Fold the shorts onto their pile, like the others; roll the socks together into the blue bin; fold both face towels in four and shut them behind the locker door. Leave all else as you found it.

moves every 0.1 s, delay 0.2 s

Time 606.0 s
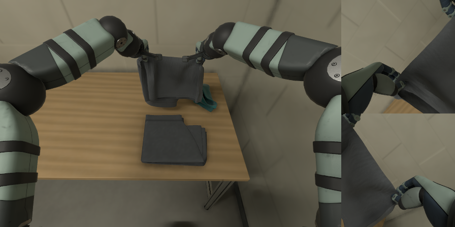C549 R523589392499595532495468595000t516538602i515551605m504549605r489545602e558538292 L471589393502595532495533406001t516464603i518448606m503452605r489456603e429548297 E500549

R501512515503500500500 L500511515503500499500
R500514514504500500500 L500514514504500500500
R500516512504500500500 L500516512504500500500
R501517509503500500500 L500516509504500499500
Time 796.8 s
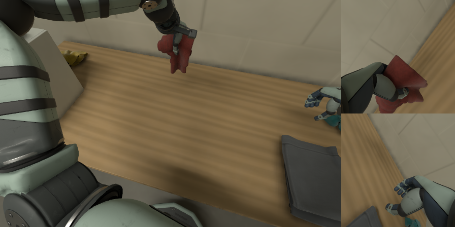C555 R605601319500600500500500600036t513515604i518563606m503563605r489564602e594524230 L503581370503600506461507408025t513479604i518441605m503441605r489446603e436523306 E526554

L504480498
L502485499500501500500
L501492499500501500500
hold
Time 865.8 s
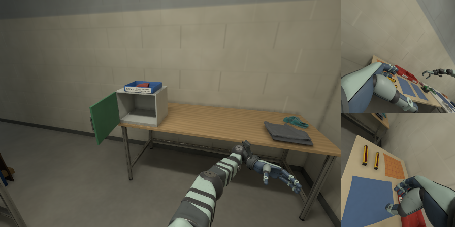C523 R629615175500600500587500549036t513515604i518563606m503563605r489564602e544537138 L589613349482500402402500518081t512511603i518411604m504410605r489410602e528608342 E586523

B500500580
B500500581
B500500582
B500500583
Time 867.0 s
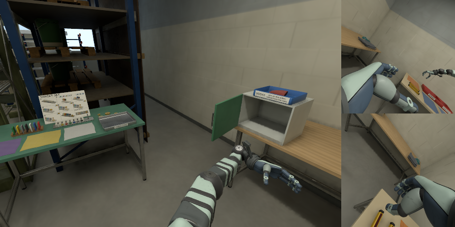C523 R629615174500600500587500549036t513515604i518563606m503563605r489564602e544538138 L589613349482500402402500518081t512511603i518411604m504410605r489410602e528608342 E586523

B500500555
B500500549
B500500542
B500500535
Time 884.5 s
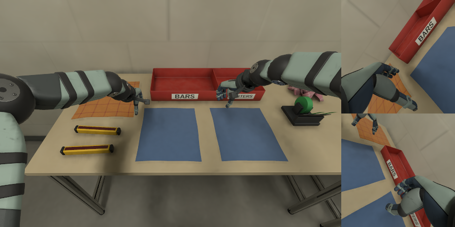C546 R546607365500600499462500592035t513516604i518563606m503563605r489564602e575530279 L461626378501600507491507401079t512507604i518416606m504414605r490413602e426547295 E500546

R477510521500505500500 L507501510t500497500i500501499m500506501r500504500
R479511520500506500500t500501500r500499500 L506501509499500500500i500506499m500505500
R480512519501506500500 L505502508499499500500t500496500i500505499m500505500r500505500
R481513517501505499500 L505501507499499500500t500497500m500505500r500505500
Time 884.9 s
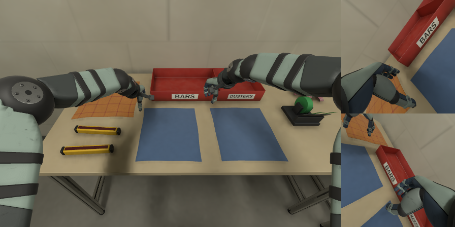C546 R535611376500600500469500595034t513516604i518562605m503562605r489563602e564536288 L464626383501600506492506400071t513502605i517419607m504418605r490418602e432550298 E500546

R483513514500505500500 L504502506499499500500t500497500i500504499m500505500r500505500
R485513513500505500500i500499500m500499500 L504502506499499500500t500496500i500502500m500505500r500505500
R487514512501505500500 L504503505t500493500i500503500m500505500r500505500
R489515510501505500500r500499500 L504504504499500501500t500496500i500503500m500505500r500505500
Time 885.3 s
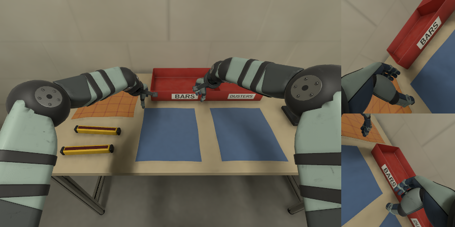C546 R527617384500600500477500597033t513517604i518562605m503562605r490562602e554544295 L466627387501600504494504400060t513498605i517425606m504425605r490424602e437554300 E500546

R490516508501505500500t500501500 L502504503499499501500t500495500i500506500m500505500r500505500
R492516507500505500500m500499500 L502504502499499500500i500504500m500505500r500505500
R494516505500505500500t500503500i500498500 L502504502t500494500i500505500m500505500r500505500
R496516503501505500500t500501500i500499500 L501505501499499500500t500491500i500505500m500505500r500505500
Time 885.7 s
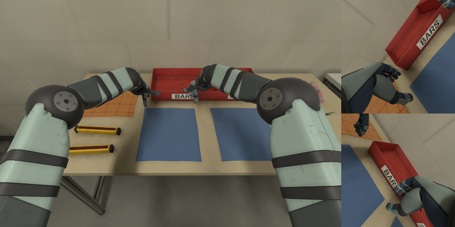C546 R522624389500600500485500599032t513517604i518561605m503561605r490562602e547552299 L468629389500600502495502400050t513493605i517430606m504431605r490430602e442557301 E500546

R498517501501505499500 L501507499t500497500m500505500r500505500
R500518499 L500508499t500497500i500505500m500504500r500504500
R500518498500502500500 L500513499t500497499i500503499m500501499r500503500
R500517498 L500518498t501485497i500509498m500503499
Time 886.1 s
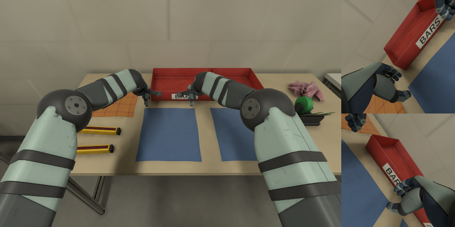C546 R520631391500600500492500600029t513518604i518560605m503561605r490561602e542560301 L468632390500600500496500400037t513485605i517436606m504437605r490436602e444560302 E500546

R500515498500500500500 L500517498t500498500i500501500m500501500
R501511498 L500512498500500500500t500495499i500503500m500502500
R501506498 L500506498t499505501i500497501m500500501
R501501498 L500502498
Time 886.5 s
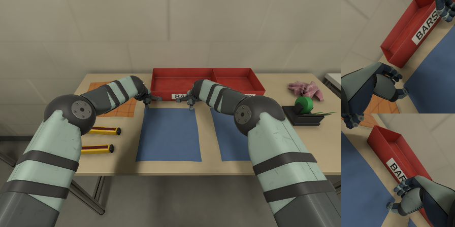C546 R520639391500600500494500600030t513518604i518560605m503561605r490561602e541565302 L468639390500600500496500400023t513477603i517442605m504440605r490439602e444564303 E500546

hold
R500499498
Lt500501500
R500500498 L500500498
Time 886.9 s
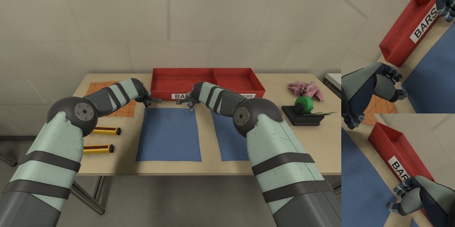C546 R520641391500600500494500600030t513518604i518560605m503561605r490561602e541566302 L468641390500600500496500400029t512482604i517440606m504440606r490439602e445566303 E500546

R500502498 L500502498
R500504498 L500504498
R500505498 L500505498
R500505498 L500507498
R501506498 L500508497
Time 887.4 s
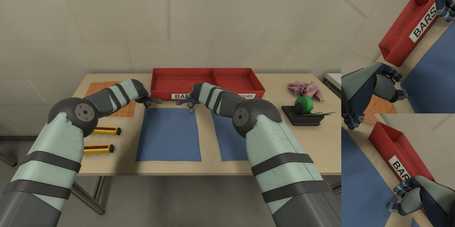C546 R520642391500600500494500600030t513518604i518560605m503561605r490561602e541567302 L468642390500600500496500400030t512482604i517439606m504440606r490439602e445567303 E500546

R501506498 L500508497
R501506498 L500507498
R500505498 L500505498
R500503498 L500503498
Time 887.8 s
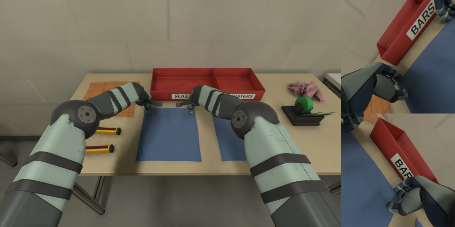C546 R520645391500600500494500600030t513518604i518560605m503561605r490561602e541569302 L469646390500600500496500400030t512482604i517439606m504440606r490439602e445568303 E500546

Ri500501500 L500502498
Ri500502500
hold
hold
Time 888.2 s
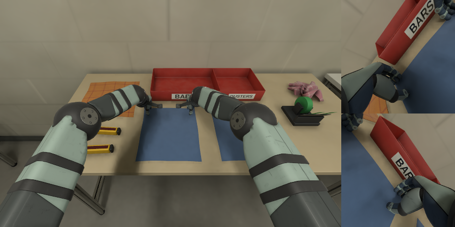C546 R520646392500600501494499600029t513518604i518560605m503561605r490561602e541570303 L469647390500600500496500400030t512482604i517439606m504440606r490439602e445570304 E500546

L500500499
Rt499499500 L500501499
hold
Ri500502500 L499501498
Ri500503501 L499502498
hold
Lm499500500
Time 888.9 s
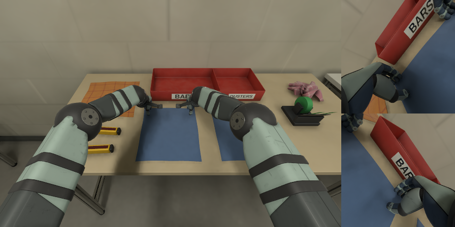C546 R520646392500600500494500600029t513518604i518560605m503561605r490561602e541570303 L469648390500600500496500400030t513482604i517439606m504440606r490439602e446570304 E500546

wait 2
Rt501500500i500501500r500497500 Li500501500m500501500r500502500
Rt501509499i500495499m500498500 Lt501490498i500507499m500504499
Rt502521494i500488497m500494498r500498500 Lt502479494i500513497m501507498
Rt503532487i499481494m500490497 L500502499t503472490i500516495m501509497
Rt503526489i499484495m500491497 Lt499506502i500496501m500498501
Rt499484505i500509503m500504502
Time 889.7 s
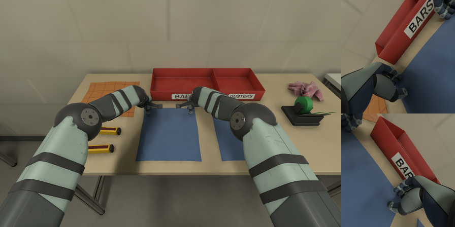C546 R520646392500600501494499600020t513525603i518557605m503559605r490559602e541570303 L469648390500600500496500400017t513474603i517445605m503443605r490441602e445571304 E500546

Rt499478508 Lm499492503
Li501492502m500494502
Ri501508502 Lt500506500i501495500m500498500
Rt500495501i501506501 Lt500505501
